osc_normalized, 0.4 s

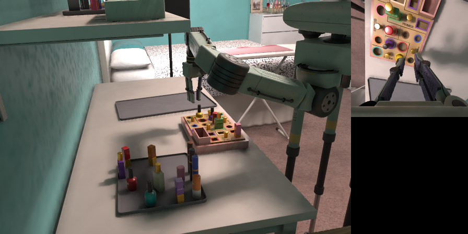R 448 -388 946, 0 -1 -100, 100 -6 0, 23. Base. Camera 1073 562 1344, -45 -80 -39, -86 50 -4

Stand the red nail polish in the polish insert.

[0.590, 0.373, -0.052, 0.000, 0.008, 0.069, 0.61, 0.000, 0.000, 0.000]
